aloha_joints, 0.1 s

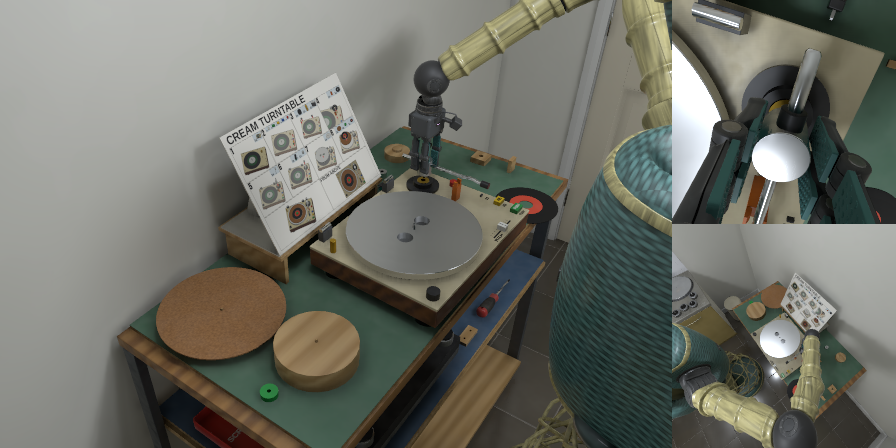R joints 138 43 24 112 -64 -55 41, 683 -336 175, 0 0 -100, -2 -100 0, 36. Torso joints 719. Base. Camera -1 925 1042, 49 -63 -60, -80 -61 -1
[2.407, 0.759, 0.414, 1.947, -1.124, -0.953, 0.714, 0.32, 0.719, 0.000, 0.000, 0.000]

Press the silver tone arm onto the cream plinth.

[2.404, 0.754, 0.407, 1.951, -1.136, -0.937, 0.733, 0.00, 0.719, 0.000, 0.000, 0.000]
